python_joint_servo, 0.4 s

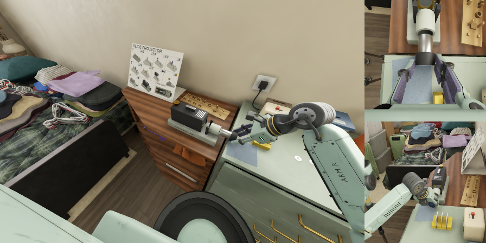R joints 90 80 -68 124 -70 87 -44, 606 -89 897, 21 46 -86, 97 -19 13, 44. Torso joints 591. Camera 231 27 1322, 65 24 -72, 34 -94 0
arm.servo_j([1.562, 1.400, -1.186, 2.169, -1.223, 1.519, -0.771])
arm.gripper.move(0.044)
torso.move(0.591)

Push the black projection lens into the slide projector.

arm.servo_j([1.554, 1.401, -1.188, 2.173, -1.226, 1.511, -0.760])
arm.gripper.move(0.035)
